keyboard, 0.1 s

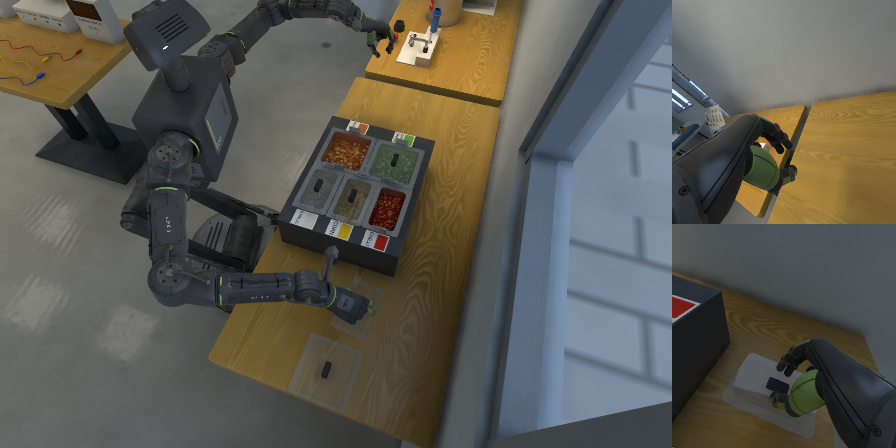R 52 1020 398, 15 93 33, 90 1 -44, 31, tips 15 24 125, 24 70 125, 6 70 125, -10 40 66, -22 39 60. L 157 804 1228, 27 96 -4, -91 25 -32, 24, tips 15 -27 124, 24 -67 125, 6 -67 125, -10 -41 66, -21 -39 60. Base. Camera 1065, -1 84 54, 100 1 0

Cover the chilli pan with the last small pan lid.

R> d1 f6 L> x1
